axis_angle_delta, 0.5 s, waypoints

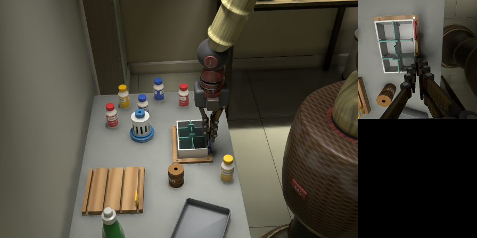R 347 -251 85, 1 0 -100, -92 40 -1, 3. Base. Camera 797 497 914, -32 -68 -66, -90 44 -2

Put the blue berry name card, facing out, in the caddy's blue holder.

position: 0.2 -0.1 -1.2; rotation: -0.77 -0.29 0.57 0.1; gripper: 0.0
base: 0.0 0.0 0.0
